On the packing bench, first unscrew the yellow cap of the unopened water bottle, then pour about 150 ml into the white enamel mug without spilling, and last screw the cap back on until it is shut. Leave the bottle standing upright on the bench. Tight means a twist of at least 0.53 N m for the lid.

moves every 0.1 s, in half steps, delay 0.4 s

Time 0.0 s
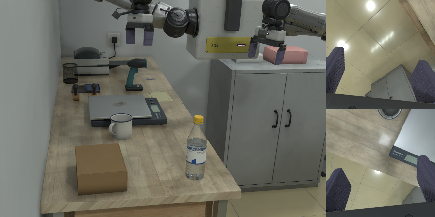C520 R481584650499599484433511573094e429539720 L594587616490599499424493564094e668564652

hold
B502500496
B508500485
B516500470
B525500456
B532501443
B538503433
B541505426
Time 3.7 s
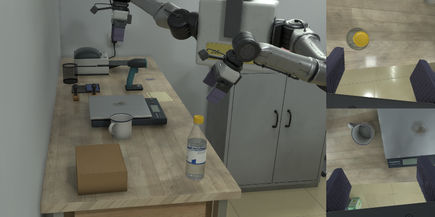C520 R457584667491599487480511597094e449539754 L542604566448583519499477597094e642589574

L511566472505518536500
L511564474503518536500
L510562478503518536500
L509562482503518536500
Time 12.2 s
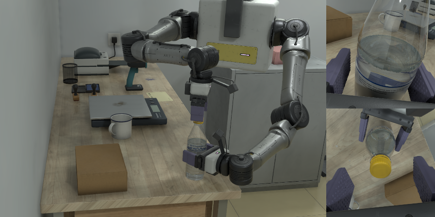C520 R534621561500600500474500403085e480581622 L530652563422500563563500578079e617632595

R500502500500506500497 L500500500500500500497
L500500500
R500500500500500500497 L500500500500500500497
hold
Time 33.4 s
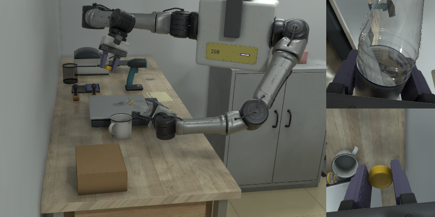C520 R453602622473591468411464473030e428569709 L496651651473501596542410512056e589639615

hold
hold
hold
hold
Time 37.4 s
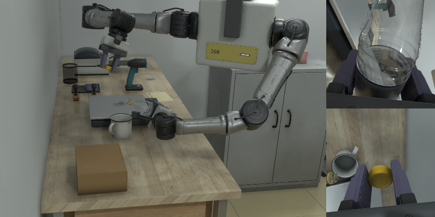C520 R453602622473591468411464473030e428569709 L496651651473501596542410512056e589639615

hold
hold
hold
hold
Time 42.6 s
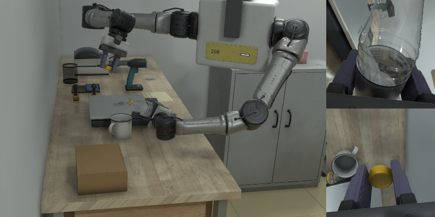C520 R453602622473591468411464473030e428569709 L496651651473500596543410512056e589639616

hold
hold
hold
hold
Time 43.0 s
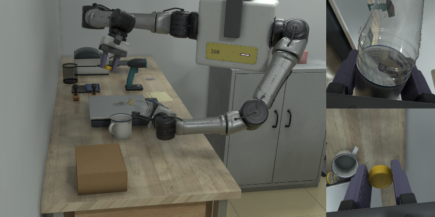C520 R453602622473591468411464473030e428569709 L496651651473500596543410512056e589639616

hold
hold
hold
hold
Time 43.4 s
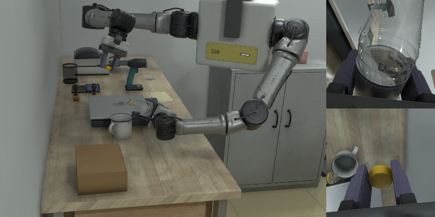C520 R453602622473591468411464473030e428569709 L496651651473500596543410512056e589639616

hold
hold
hold
hold
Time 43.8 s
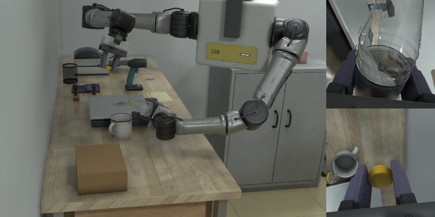C520 R453602622473591468411464473030e428569709 L496651651474500596543410512056e589639616

hold
hold
hold
hold
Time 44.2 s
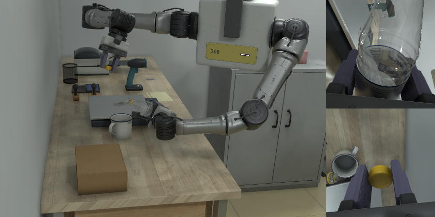C520 R453602622473591468411464473030e428569709 L496651651474500596543410512056e589639616

hold
hold
hold
hold
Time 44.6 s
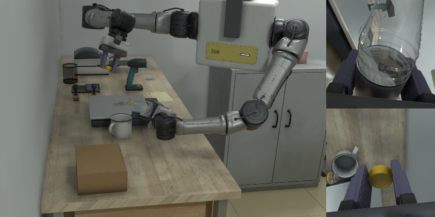C520 R453602622473591468411464473030e428569709 L496651651473500596543410512056e589639616

hold
hold
hold
hold
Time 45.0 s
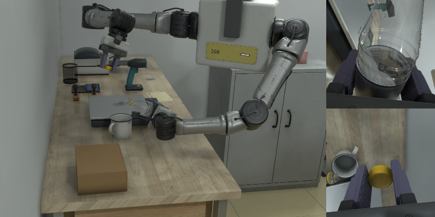C520 R453602622473591468411464473030e428569709 L496651651473500596543410512056e589639616

hold
hold
hold
hold
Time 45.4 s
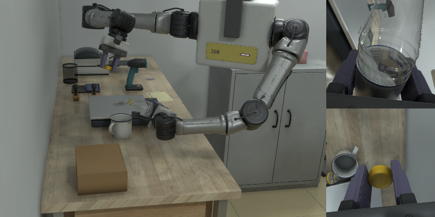C520 R453602622473591468411464473030e428569709 L496651651473500596543410512056e589639616

hold
hold
hold
R508500494 L502498494499500504500
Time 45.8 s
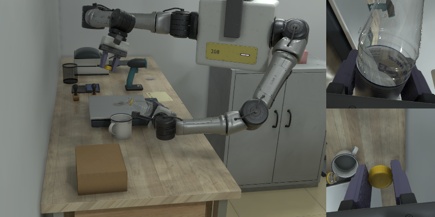C520 R453602622473591468411464473030e428569709 L496651651473500596543410512056e589639616

R521500483 L506496485497500510500
R542502465503498497500 L515492465493498519500
R562502452505498495500e505486417 L522488446491496527500
R578502439508500494500e511480395 L529488429490492532500
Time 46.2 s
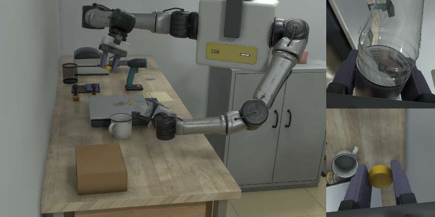C520 R453602622473591468411464473030e428569709 L496651651474500596543410512056e589639616

R585502435508500494500 L533488420489490536500
R587504434508500494500 L535488412489486536500
R589504434508498494500 L537488406487484534500
R588504432508498494500 L540488403487482534500
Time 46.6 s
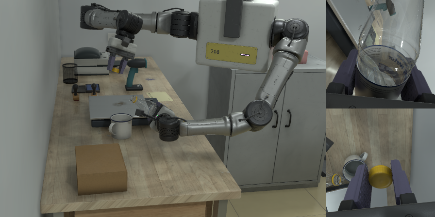C520 R463602614475592470410466471030e428567698 L499649643472501596556419517056e592639613

R588504432508500492500 L539490398486480531500
R587504434508500492500 L539494397486480529500
R589504434508498492500e560490404 L540494395484478529500
R589504434508498492500e565496407 L540496395485476527500
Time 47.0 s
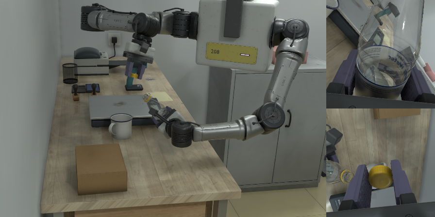C520 R481603600479595475409472469030e433565674 L506647625462501592572437530056e601639607

R587504434510500492500e568498414 L541498397485476525500
R587506434511500490500 L541500397483476525500
R587508434511498490500 L540502395481476524500
R589510436513498489500 L540506395480474522500
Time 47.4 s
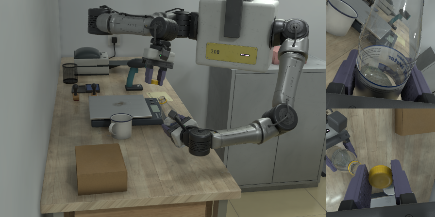C520 R499604587485597481408479467030e444564653 L515646604448500586578458547056e610638602

R587516436513498489500 L539512397480474522500
R581532440514498487500 L536520408480476522500
R571546448514500487500 L528526423481480518500
R545552468508500492500 L516526453487488511500
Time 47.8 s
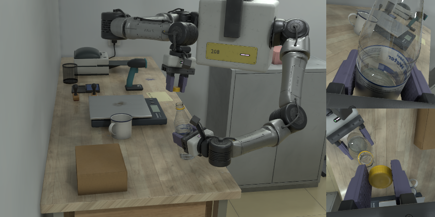C520 R517605573491599490407488465030e459564636 L523646582434500576574478564056e616636598

R520550487e522522487 L505518481492494506500
R501534498 L498510499
R498520499 L497504503
hold
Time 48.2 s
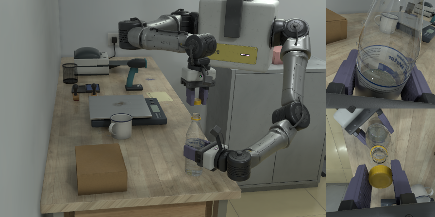C520 R533612562500600500407500464030e476569623 L530650564423500564564498577056e618633595

hold
hold
hold
hold
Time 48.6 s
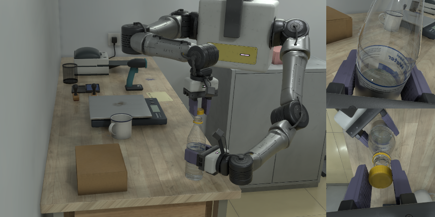C520 R534618561500600500407500464030e479573621 L530652563422500563563501578056e617633595

hold
hold
hold
hold
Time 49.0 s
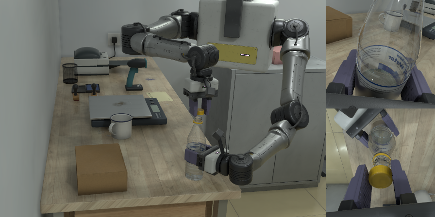C520 R534618561500600500407500464030e479573621 L530652563422500563563501578056e617633595

hold
hold
hold
hold
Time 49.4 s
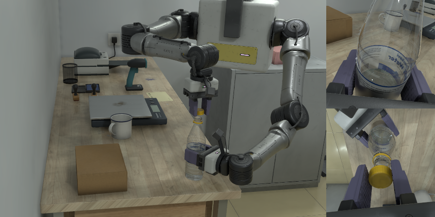C520 R534618561500600500407500464030e479573621 L530652563422500563563501578056e617633595

hold
hold
hold
hold
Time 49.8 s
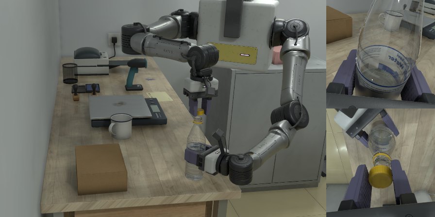C520 R534618561500600500407500464030e479573621 L530652563422500563563501578056e617633595

hold
hold
hold
hold
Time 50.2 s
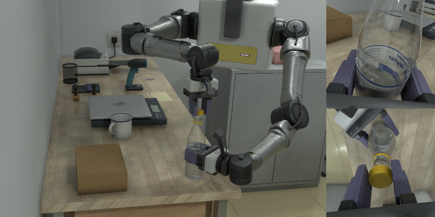C520 R534618561500600500407500464030e479573621 L530652563422500563563500578056e617633595

hold
hold
hold
hold
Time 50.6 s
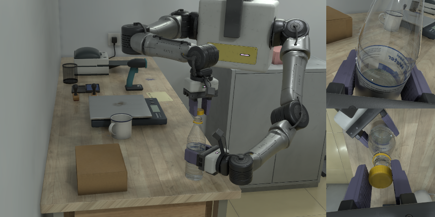C520 R534618561500600500407500464030e479573621 L530652563422500563563500578056e617633595

hold
hold
hold
hold
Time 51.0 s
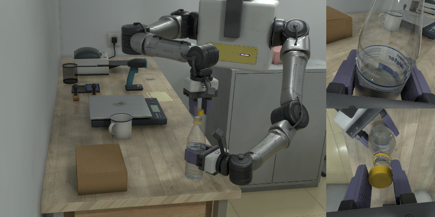C520 R534618561500600500407500464030e479573621 L530652563422500563563501578056e617633595

hold
hold
hold
hold
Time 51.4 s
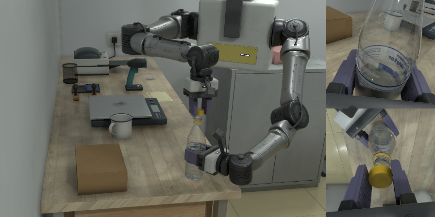C520 R534618561500600500407500464030e479573621 L530652563422500563563501578056e617633595

hold
hold
R498506499
R499510498
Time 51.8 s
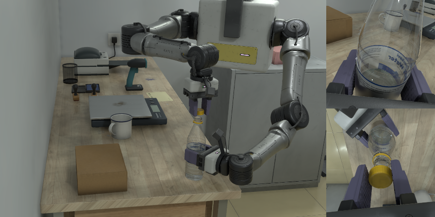C520 R534618561500600500407500464030e479573621 L530652563422500563563500578056e617633595

R499516498
R500516500
R500518500
R500516500
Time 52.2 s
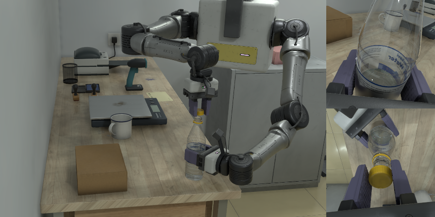C520 R534619561500600500407500464030e479573621 L530652563422500563563500578056e617633595

R500512500
R499508502500504500500
R500502500500520500500
R500502500500542500500 L500500500500500500497
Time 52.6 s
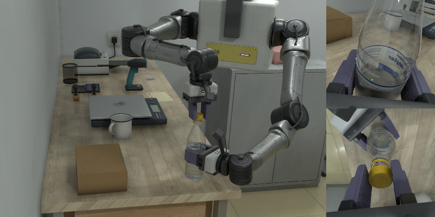C520 R534622560500600500407500464030e479575621 L530652563422500563563500578056e617633595

R500502500500572500500
R500502500500598500500e500498500
R500502500500612500500
R500502500500616500500
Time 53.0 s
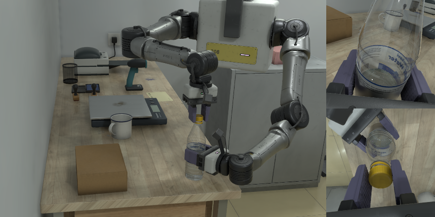C520 R534623560500600500404500472030e479576621 L530652563422500563563500578056e617633595

R501502502500616500500
R502504501500614500500e502502499
R502504501501614498500
R502504501501616498500
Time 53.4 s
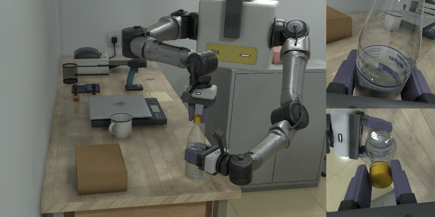C520 R533624560500600500408500539030e479576621 L530652563423500563563500577056e617633595

R502504501500616500500
R502504501500616500500e502502499
R502504501501616498500
R500504500501616498500
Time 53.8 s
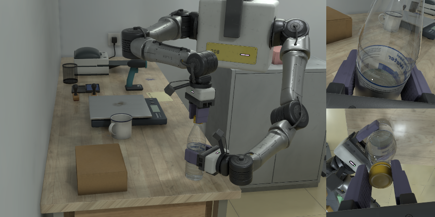C520 R533624560500600500465500594030e479577621 L530652563423499563563500577056e616632595

R502504501501614498500e500504500
R502504501500614500500
R502504501500616500500
R502504501501616498500
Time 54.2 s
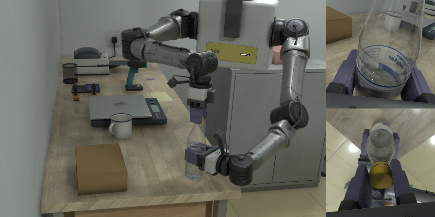C520 R533624560500600500545500590030e479578622 L530652563423499563563500577056e616632595

R500504500499616498500e501504498
R500504500500614500500
R501504498500616500500
R502504499500616500500
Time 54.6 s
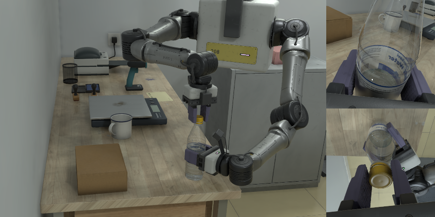C520 R533624560499600500596500529030e479578622 L530652563423499563563500577056e616632595

R500504500499616498500e498506501
R500504500498612499500
R500504500500602500500
R501502498500588500500
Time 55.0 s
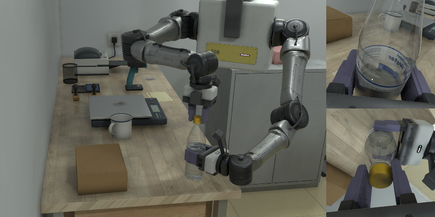C520 R534624560499600500587501451030e480579622 L530652563422499563563500578056e616633595

R498502499498572499500
R498502499498558499500e498502501 L499500498500496500497
R497502497498538499500
R499502498501522498504
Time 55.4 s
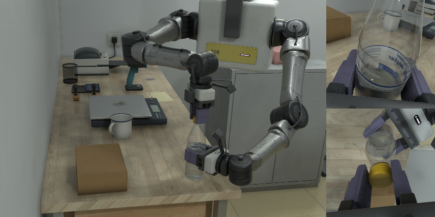C520 R534624560499600500532500405030e480581622 L530652563423500564564500577056e616632595

hold
hold
L497500495499488502500
L499500496499486502500
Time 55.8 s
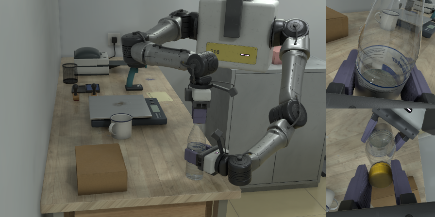C520 R534624560500600500503500400030e480581622 L530652564425500566566499575056e615631594

hold
L499500498
L497500497499490502500
hold
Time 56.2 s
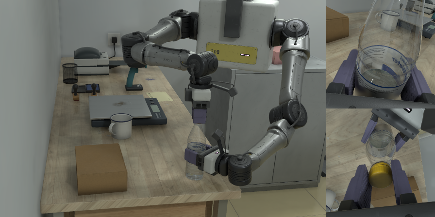C520 R534624560500600500502500400030e480581622 L530652563424500565565500576056e615631594

hold
L499500498
hold
hold
